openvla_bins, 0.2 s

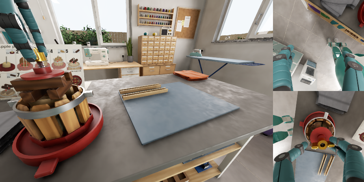R -226 -86 198, -2 89 46, -59 -38 71, 57, tips 0 -38 145, 12 37 146, -12 36 146. L -402 3 -256, 0 90 43, 74 -29 61, 126, tips 0 75 145, 12 -74 147, -12 -74 147. Base. Head -42 26. Camera 1071, 0 -90 -44

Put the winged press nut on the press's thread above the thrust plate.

128 128 128 128 128 128 153 128 128 128 128 128 128 128 132 128 128 128 128 128 128 128 255 128 128 128 128 128 128 128 128 128 128 128 128 128 128
